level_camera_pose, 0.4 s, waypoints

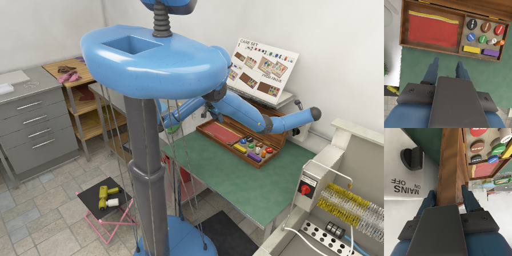R 558 876 1374, -30 65 70, -87 12 -48, 65. L 152 865 1394, 32 90 29, 66 0 -75, 44. Base. Camera 1949, 0 56 83, 100 0 0
R640719594470565570413512452065 L538716599532590529566500425044 B500500500

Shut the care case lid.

R636718591474563573414520453064
